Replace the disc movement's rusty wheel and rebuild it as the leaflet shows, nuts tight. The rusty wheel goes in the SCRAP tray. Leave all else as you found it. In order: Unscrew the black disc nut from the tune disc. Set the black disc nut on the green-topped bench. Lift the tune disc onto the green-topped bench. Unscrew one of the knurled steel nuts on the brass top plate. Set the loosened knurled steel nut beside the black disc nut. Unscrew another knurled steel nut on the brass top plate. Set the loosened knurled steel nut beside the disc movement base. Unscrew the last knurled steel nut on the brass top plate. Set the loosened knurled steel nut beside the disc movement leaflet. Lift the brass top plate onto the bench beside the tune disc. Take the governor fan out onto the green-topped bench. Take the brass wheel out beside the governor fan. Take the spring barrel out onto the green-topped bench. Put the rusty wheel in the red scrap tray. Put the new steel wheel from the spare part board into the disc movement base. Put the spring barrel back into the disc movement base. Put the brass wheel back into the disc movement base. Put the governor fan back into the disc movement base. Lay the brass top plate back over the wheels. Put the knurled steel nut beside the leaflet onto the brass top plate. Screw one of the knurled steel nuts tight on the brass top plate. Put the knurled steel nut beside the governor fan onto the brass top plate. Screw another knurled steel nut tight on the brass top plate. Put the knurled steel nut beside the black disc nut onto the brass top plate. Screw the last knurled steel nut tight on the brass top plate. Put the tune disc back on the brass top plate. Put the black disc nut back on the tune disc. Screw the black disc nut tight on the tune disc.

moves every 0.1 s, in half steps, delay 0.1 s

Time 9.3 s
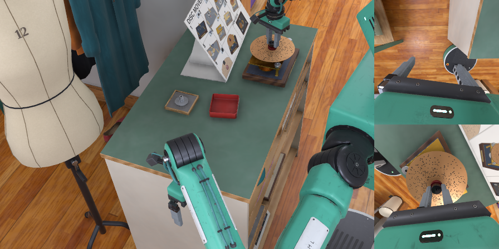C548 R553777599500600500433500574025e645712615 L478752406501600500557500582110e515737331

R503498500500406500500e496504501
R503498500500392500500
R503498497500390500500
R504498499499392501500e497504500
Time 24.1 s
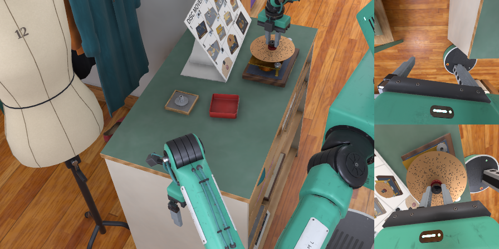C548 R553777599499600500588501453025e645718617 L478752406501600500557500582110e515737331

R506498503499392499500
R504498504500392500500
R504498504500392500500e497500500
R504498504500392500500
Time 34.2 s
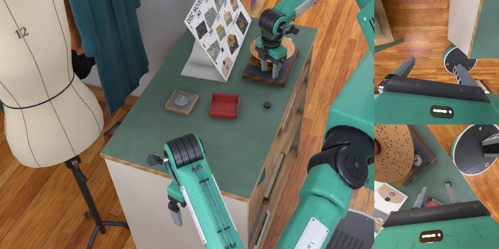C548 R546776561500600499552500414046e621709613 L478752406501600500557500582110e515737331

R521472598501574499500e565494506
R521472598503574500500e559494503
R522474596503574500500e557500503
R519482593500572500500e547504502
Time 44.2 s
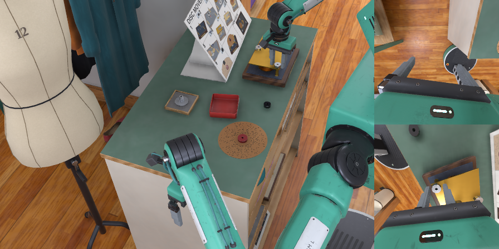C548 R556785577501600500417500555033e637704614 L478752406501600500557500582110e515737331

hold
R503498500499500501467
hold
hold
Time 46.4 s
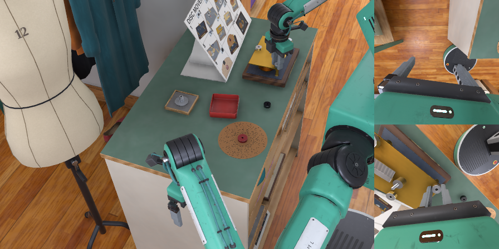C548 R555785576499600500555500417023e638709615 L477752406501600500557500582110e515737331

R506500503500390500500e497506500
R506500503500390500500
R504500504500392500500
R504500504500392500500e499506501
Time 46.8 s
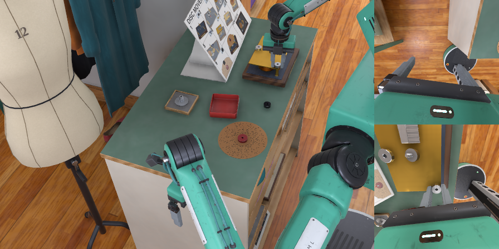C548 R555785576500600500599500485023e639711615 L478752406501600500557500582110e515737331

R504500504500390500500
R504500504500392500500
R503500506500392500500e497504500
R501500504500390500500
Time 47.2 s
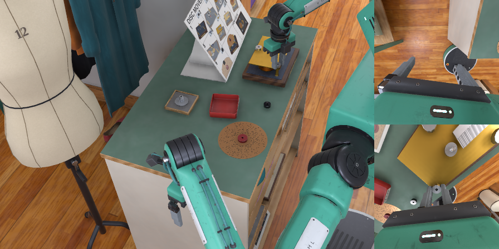C548 R556785576500600500578500563023e639713616 L478752406501600500557500582110e515737331

R501500504500390500500
R501500504499392501500e500502500
R503500503499400501510
R503500503500436500508
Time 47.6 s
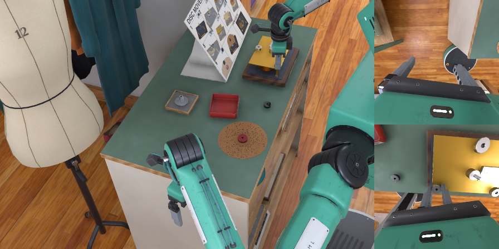C548 R556785577500600500506500600023e639714616 L478752406501600500557500582110e515737331

R501500501
hold
R501498499500508500500
R503498500500546500500
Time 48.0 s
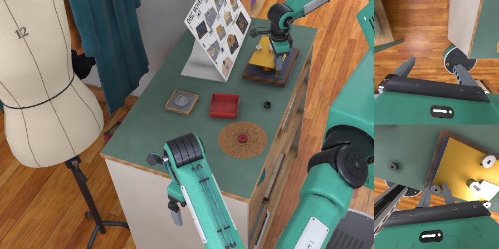C548 R556785577500600500488500599031e639714616 L478752406501600500557500582110e515737331

R503498500500588500500e499494499
R503498500500604500500
R501498499501610501500
R503498500501610501500e499494499
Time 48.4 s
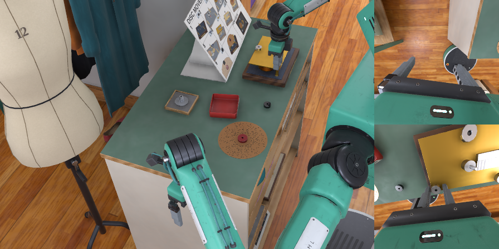C548 R556785577500600500551500586031e639713616 L478752406501600500557500582110e515737331

R503498500500608500500
R503498500500608500500e494492497
R503500500500610500500
R501500499500610500500e496492499
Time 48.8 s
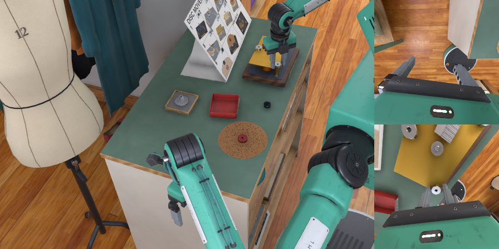C548 R556785577500600500598500521031e639712616 L478752406501600500557500582110e515737331

R503500500500610500500
R503498500500608500500
R503498500500610500500e497492497
R501498501503608500500
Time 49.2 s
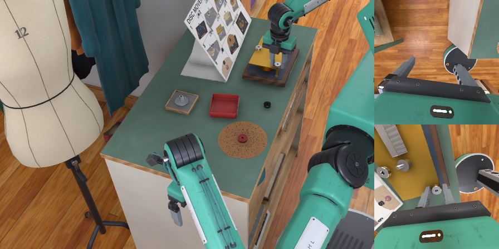C548 R556785577500600499581499441031e639711616 L478752406501600500557500582110e515737331

R501498501503608500500
R503500500500608500500e494494497
R503500500500608500500
R503498500500610500500e497490497
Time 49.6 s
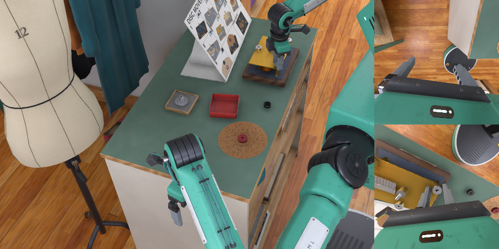C548 R556785577500600500511500401031e639709615 L478752406501600500557500582110e515737331

R501498499500610500500
R501498499501610499500
R503498500501608499500e494488497
R503498500501608501500
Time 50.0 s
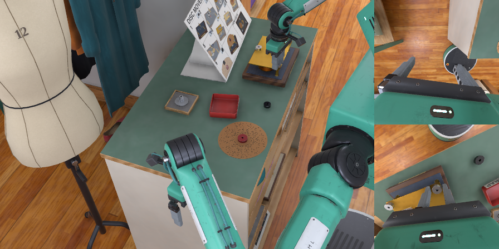C548 R556785577500600500433500426031e638708615 L478752406501600500557500582110e515737331

R503498500501608501500
R503500500500610500500e493490496
R503500500500608500500
R501498499501608499500
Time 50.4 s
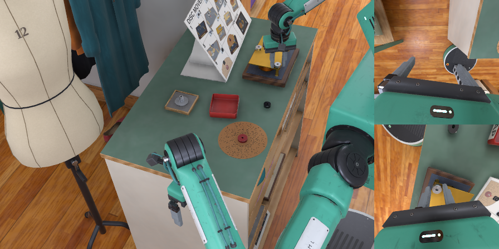C548 R556785577500600500400500500031e638705614 L478752406501600500557500582110e515737331

R503498500501600499500e494488497
R503498500500564500500
hold
hold
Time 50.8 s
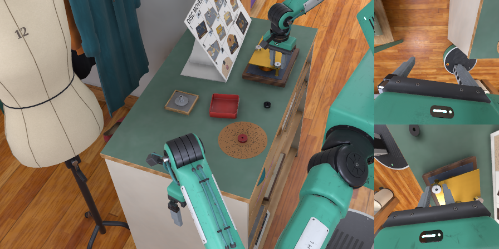C548 R556785577500600500417500555031e638703613 L478752406501600500557500582110e515737331

R501500501500500500469
hold
hold
hold
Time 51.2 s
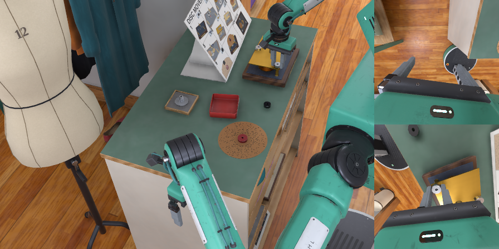C548 R556785577500600500417500556023e637703613 L478752406501600500557500582110e515737331

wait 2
R503498500500452500500
R503498500500406500500e500508503
R503498500499394501500
R503498500499392501500e503508503
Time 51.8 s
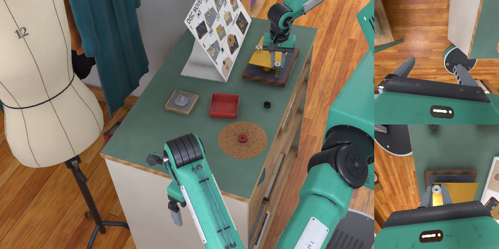C548 R556785577500600500401500513023e638704614 L478752406501600500557500582110e515737331

R504498499499390501500
R504498499500392500500
R504498499499392501500e499510501
R506498500499392501500
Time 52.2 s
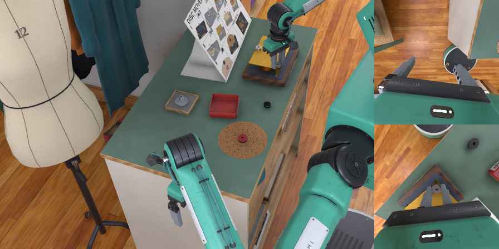C548 R555785577500600500424500435023e638707614 L477752406501600500557500582110e515737331

R506498500499392501500e501508501
R506498500499390499500
R506498500499392499500
R507498501497390500500e501508501
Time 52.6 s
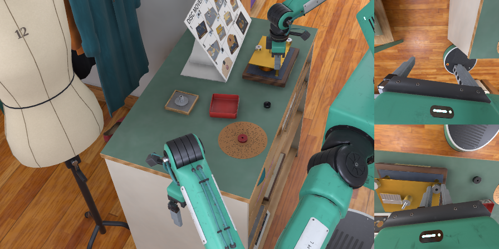C548 R555785577500600500496500400023e638708615 L477752406501600500557500582110e515737331

R507498501497390500500
R506498503500392500500
R506498503500392500500e501504501
R506498503500392500500
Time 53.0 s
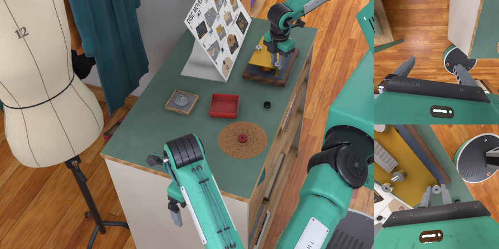C548 R555785576500600500571500430023e638710615 L478752406501600500557500582110e515737331

R506498503500390500500
R504498504500392500500e497504500
R504498504500390500500
R504498504500390500500
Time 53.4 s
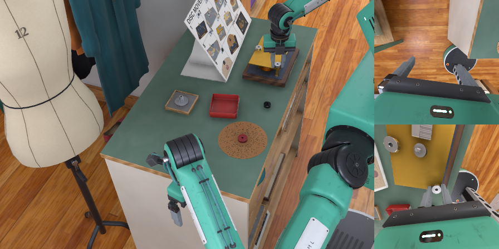C548 R556785576500600500600500506023e639711616 L478752406501600500557500582110e515737331

R504498504500392500500e501504501
R504498504500390500500
R501498504500390500500
R501498504500392500500e499504501
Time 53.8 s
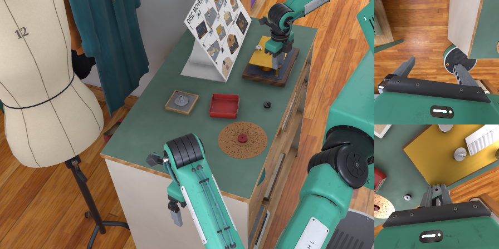C548 R556785576500600500562500578023e639713616 L478752406501600500557500582110e515737331

R501498504500392500500
R501498504500398500510
R501498501499438501507e499498499
R503498500499486501500
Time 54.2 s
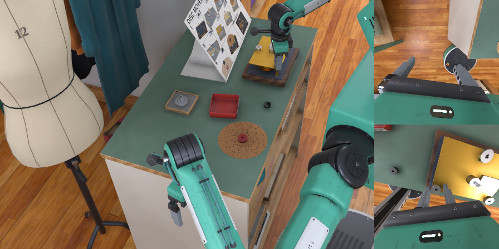C548 R556785577500600500491500600032e639715616 L478752406501600500557500582110e515737331

R503498500500544500500
R503500500501588499500
R501500499500606500500e496494499
R501498499500610500500
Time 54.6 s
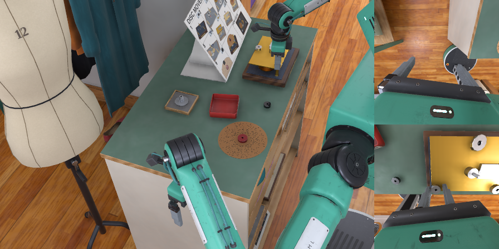C548 R556785577500600500532500595030e639714616 L478752406501600500557500582110e515737331

R503498500500608500500
R503498500500608500500e499494499
R503498500500610500500
R503498500501610499500
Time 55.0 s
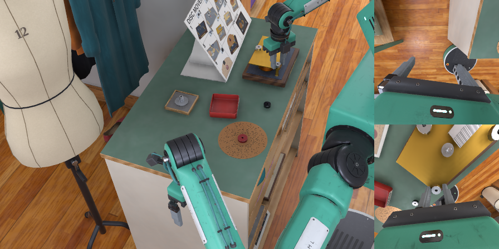C548 R556785577500600500591500541030e639712616 L478752406501600500557500582110e515737331

R503500500501610499500e496492499
R503500500501608501500
R503498500501610501500e499492499
R503498500500610500500
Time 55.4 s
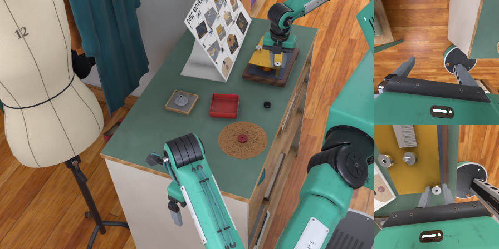C548 R556785577500600500591500459030e639711615 L478752406501600500557500582110e515737331

R500498500500608500500e494488497
R501500501500610500500
R503498500501608501500
R503498500501608499500e496492499
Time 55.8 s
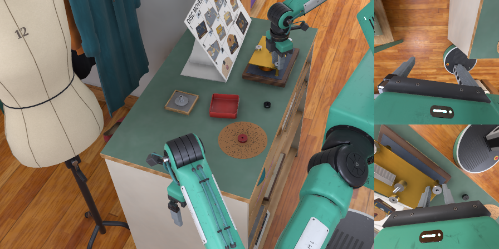C548 R556785577500600500531500405030e639709615 L478752406501600500557500582110e515737331

R503498500501610499500
R501498499501610501500
R501500499501608501500e497490497
R503498500500608500500
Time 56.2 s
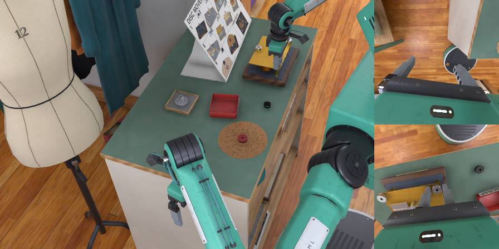C548 R556785577500600500450500413030e638708615 L478752406501600500557500582110e515737331

R503498500500610500500
R503498500500610500500e497488497
R503500500501608499500
R501500499501608499500
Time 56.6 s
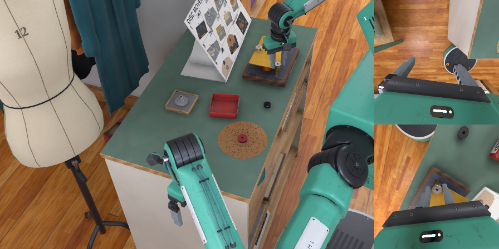C548 R556785577500600500402500479030e638706614 L478752406501600500557500582110e515737331

R503498500500610500500e496490496
R503498500500602500500
R503498500500562500500
R503498500500522500500
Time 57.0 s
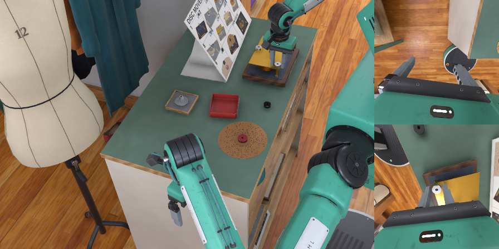C548 R556785577500600500415500552030e638703613 L478752406501600500557500582110e515737331

hold
R503500500500500500469
hold
hold
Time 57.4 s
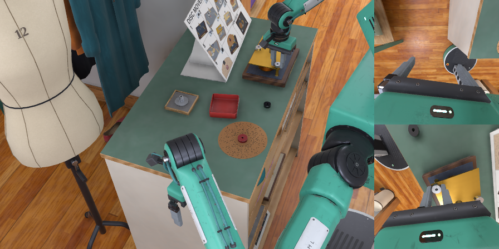C548 R556785577500600500417500556023e638703613 L478752406501600500557500582110e515737331

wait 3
R503498500500452500500
R503498500500406500500e496506501
R503498500499392501500
R503498500499392501500
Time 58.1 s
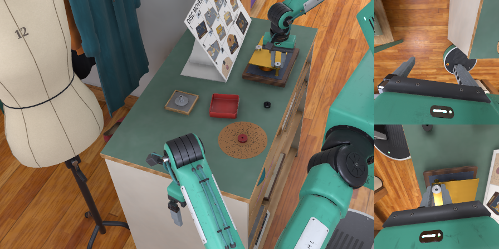C548 R556785577500600500403500523023e638704614 L478752406501600500557500582110e515737331

R504498499500392500500e500508503
R504498499499392501500
R504498499499390501500e501506501
R506498500499390501500
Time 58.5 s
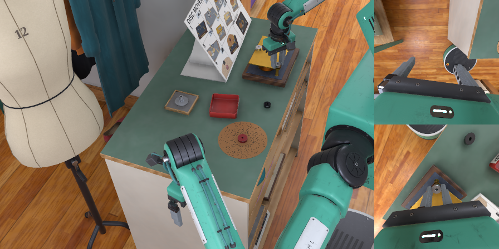C548 R555785577500600500417500444023e638707614 L477752406501600500557500582110e515737331

R506498500500390500500
R506498500499392499500e500508503
R506498500499390499500
R507498501499392499500e499506501
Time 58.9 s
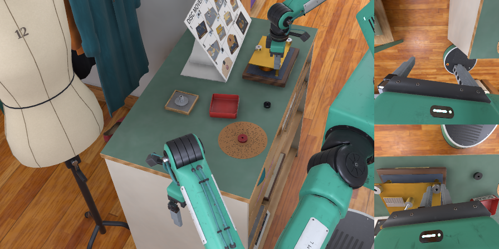C548 R555785577500600500486500401023e638708615 L477752406501600500557500582110e515737331

R506498503497390500500
R506498503497390500500e501506501
R506498503500390500500
R506498503500392500500
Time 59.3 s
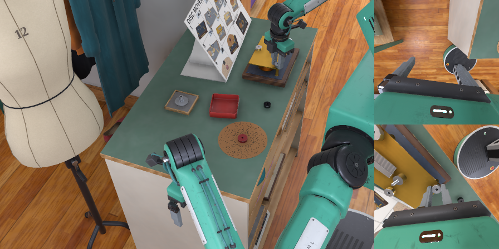C548 R555785576499600500564500423023e639710615 L478752406501600500557500582110e515737331

R504498504500392500500e497504500
R504498504500392500500
R504498504500390500500
R504498504500392500500e499506501
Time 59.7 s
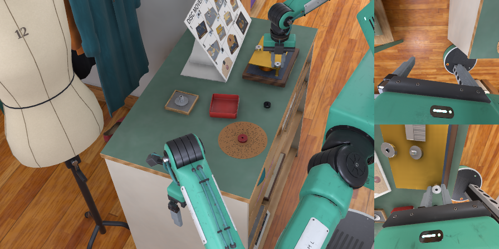C548 R556785576500600500600500496023e639711616 L478752406501600500557500582110e515737331

R504498504500390500500
R503498506500390500500
R501498504500392500500e499506501
R501498504500392500500
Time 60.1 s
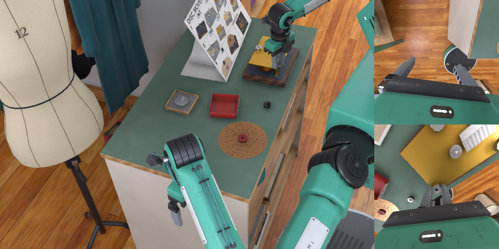C548 R556785576500600500570500571023e639713616 L478752406501600500557500582110e515737331

R501498504500392500500e497502500
R501498504499398501510
R503500503499438501508
R501500501500478500500
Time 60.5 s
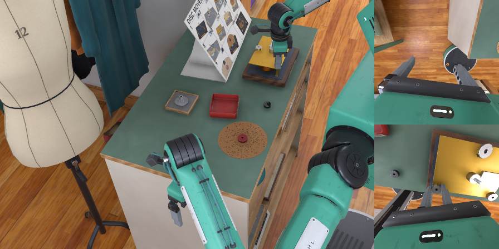C548 R556785577500600500497500600027e639714616 L478752406501600500557500582110e515737331

hold
R501496499501508501500
R503498500501544501500e499492499
R503498500500580500500
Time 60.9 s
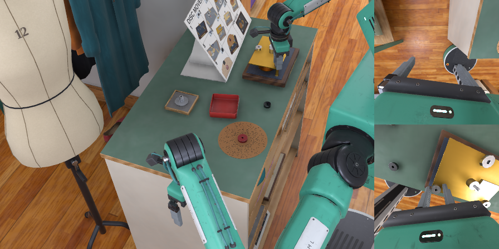C548 R556785577500600500489500599031e639715616 L478752406501600500557500582110e515737331

R503498500500596500500
R503500500500602500500e499494499
R503500500500602500500
R501498499500600500500
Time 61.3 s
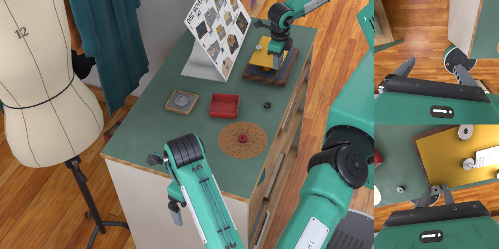C548 R556785577500600500555500584031e639713616 L478752406501600500557500582110e515737331

R501498499500598500500e496492499
R501498501500600500500
R501498501501600501500
R503500500501600501500e499494499
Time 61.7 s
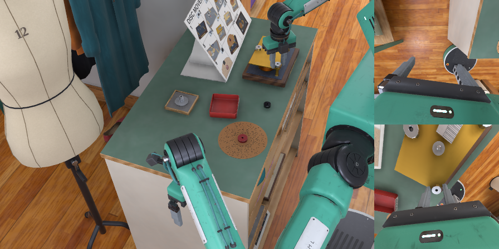C548 R556785577500600500597500523031e639712616 L478752406501600500557500582110e515737331

R504500499500600500500
R503498500500600500500
R503498500500602500500e497490497
R503498500500602500500
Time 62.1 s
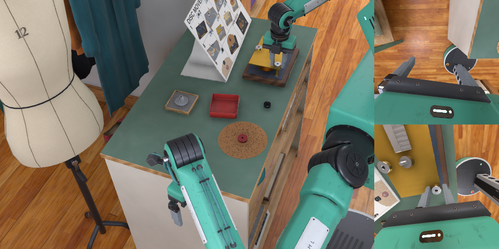C548 R556785577500600500586500449031e639711615 L478752406501600500557500582110e515737331

R503498500501600499500
R503500500501600499500e496492499
R500500500500600500500
R501498499501600501500
